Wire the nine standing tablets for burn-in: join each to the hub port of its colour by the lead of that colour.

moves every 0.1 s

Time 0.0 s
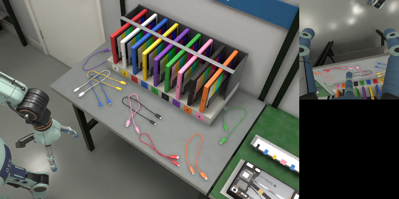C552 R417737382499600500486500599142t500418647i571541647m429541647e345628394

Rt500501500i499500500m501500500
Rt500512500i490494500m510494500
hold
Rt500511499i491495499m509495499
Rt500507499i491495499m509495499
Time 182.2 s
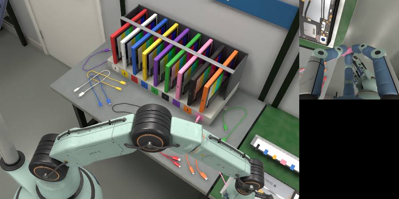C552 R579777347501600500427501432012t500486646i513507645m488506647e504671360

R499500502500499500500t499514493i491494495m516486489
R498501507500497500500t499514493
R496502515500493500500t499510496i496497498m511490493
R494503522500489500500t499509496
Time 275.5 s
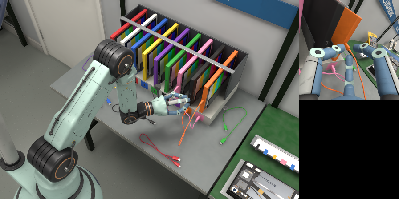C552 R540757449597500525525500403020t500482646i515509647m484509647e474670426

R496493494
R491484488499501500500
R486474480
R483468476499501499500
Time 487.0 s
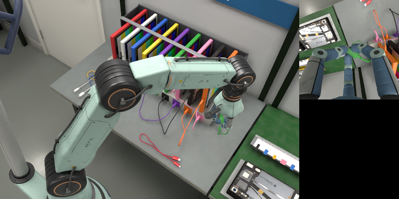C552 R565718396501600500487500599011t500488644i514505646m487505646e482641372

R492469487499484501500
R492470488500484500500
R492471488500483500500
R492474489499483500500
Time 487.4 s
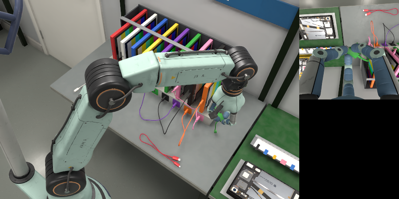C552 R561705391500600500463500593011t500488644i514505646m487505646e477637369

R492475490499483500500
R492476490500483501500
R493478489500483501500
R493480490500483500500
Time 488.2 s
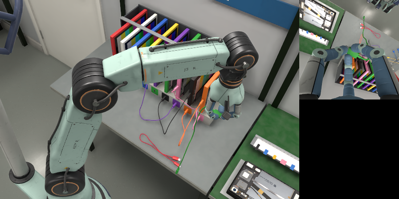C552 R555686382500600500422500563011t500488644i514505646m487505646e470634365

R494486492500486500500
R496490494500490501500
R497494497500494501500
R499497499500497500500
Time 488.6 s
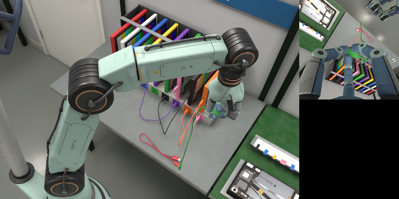C552 R553682380500600500413500549011t500488644i514505646m487505646e469633364

hold
hold
hold
hold
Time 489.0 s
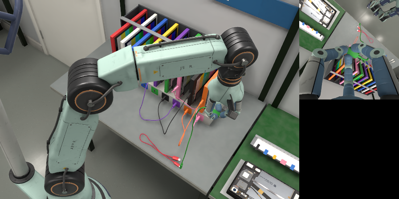C552 R553681380500600500413500549011t500488644i514505646m487505646e468633364

hold
hold
hold
hold
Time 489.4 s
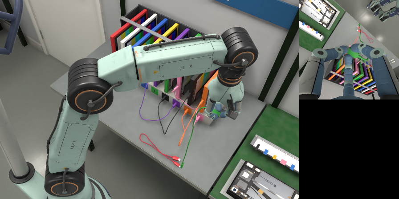C552 R553681380500600500413500549011t500488644i514505646m487505646e468633364

hold
hold
hold
Rt500509495i483495491m515496493
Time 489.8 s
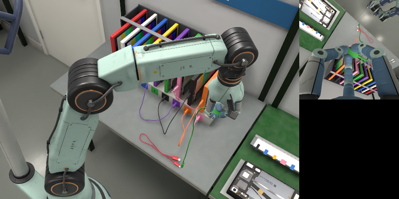C552 R553681380500600500413500549011t500488644i514505646m487505646e468633364

hold
hold
hold
hold
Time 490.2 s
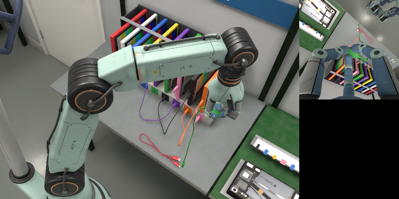C552 R553681380500600500413500549011t500489644i513506646m487506646e468633364

hold
hold
hold
hold
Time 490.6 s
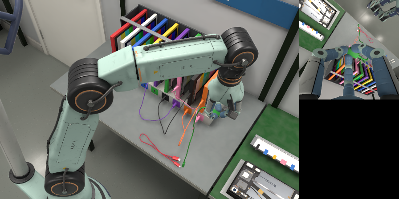C552 R553681380500600500413500549011t500489644i513506646m487506646e468633364

hold
hold
hold
Rt500508496i484493491m516495492
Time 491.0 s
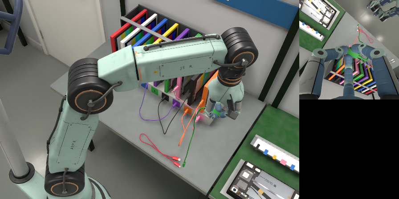C552 R553681380500600500413500549011t500489644i513506646m487506646e468633364

hold
hold
hold
hold
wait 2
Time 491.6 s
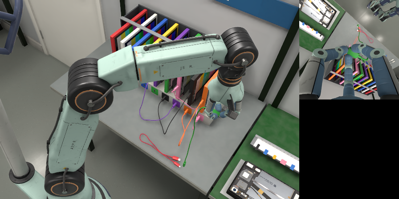C552 R553681380500600500413500549011t500489644i513506646m487506646e468633364

hold
R499500501
R497500502
R494500505
R491500507
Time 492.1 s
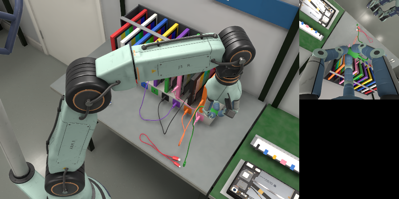C552 R551681381500600500413500549011t500489644i513506646m487506646e467632364

R488500510
R486500512
R482501515
R479501518
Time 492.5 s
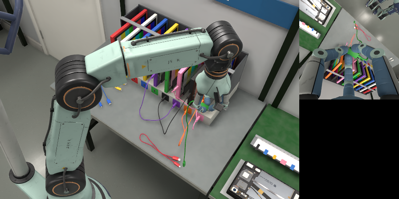C552 R544682387500600500413500549011t500489644i513506646m487506646e462631365

R476501521
R474502523
R471503526
R469505529
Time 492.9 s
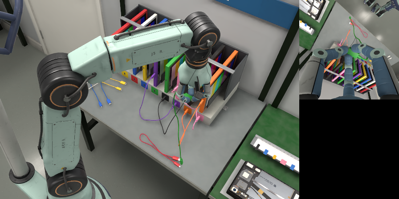C552 R532683397500600499413500549011t500489644i513506646m487506646e453629364

R468507531
R468509532
R468512533m517495491
R469514533
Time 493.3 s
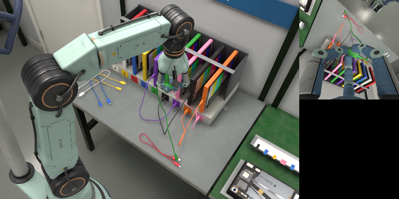C552 R518688411500600499413501549011t500489644i514506646m487506646e447627363

R469516532
R470518532501500501500
R470520532
R471520531
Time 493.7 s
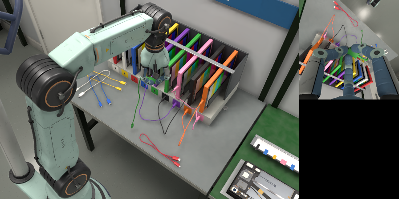C552 R505696425500600499413501549011t500489644i514506646m487506646e445627362

R470521530
R469523529
R469524528
R469525526
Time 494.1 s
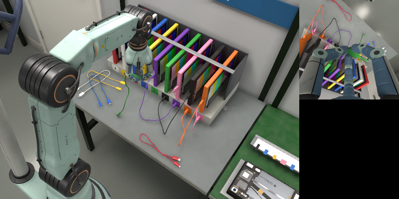C552 R491706438500600499413501549011t500489644i514506646m487506646e446628365

R469526525
R469527524501500501500
R470529523
R471530522
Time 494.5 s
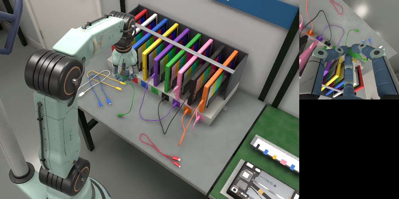C552 R478718448500600499413500549011t500489644i514506646m487506646e448629370

R472531521
R473534521
R475536521
R478536522
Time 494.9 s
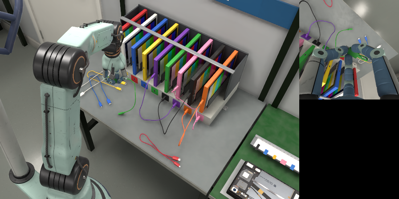C552 R466733457500600499413501549011t500489644i514506646m487506646e449632380

R480537522
R482538523
R485539524501499501500
R488540525501498500500
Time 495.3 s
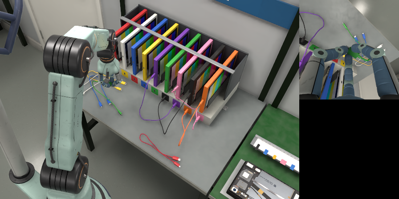C552 R459750467500600499412500548011t500489644i514506646m487506646e450638394

R493540525501498500500
R498541524501498500500
R504542522500498500500
R510542520500498500500
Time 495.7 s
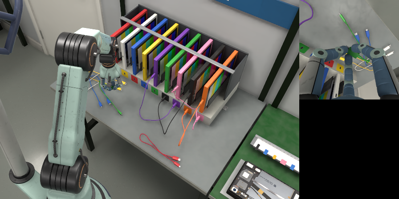C552 R459768477500600499411500545011t500489644i514506646m487506646e451648410

R516542517501497500500
R522541513501497500500
R527538509501497500500
R531536505501497500500
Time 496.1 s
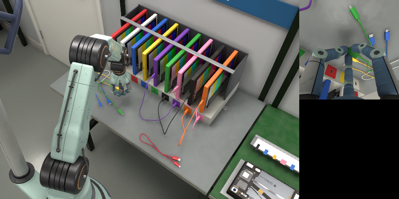C552 R469786482499600499409500541011t500489644i514506646m487506646e456660421

R529530501501497500500
R525522499500497499500
R519516499500498499500
R512511499
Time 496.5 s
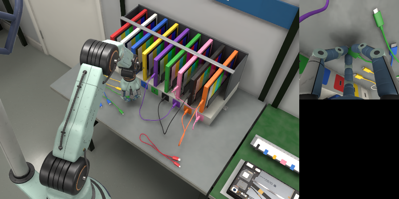C552 R479795482500600499407500538011t500489644i514506646m487506646e463668425

R506508499
R502508499
R500507500
R500505500
